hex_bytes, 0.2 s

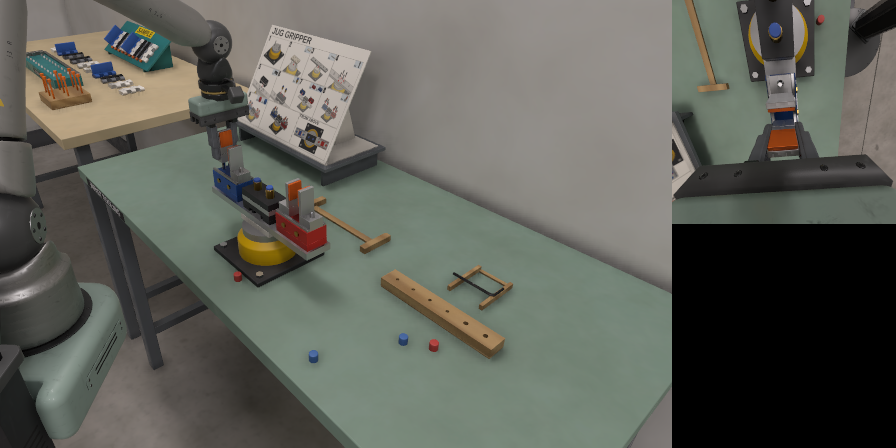R -235 447 1002, 0 100 0, -76 0 -65, 30. Base. Camera 1433, 0 53 85, 100 0 0

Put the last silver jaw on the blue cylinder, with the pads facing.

802801896800800800D25800800800
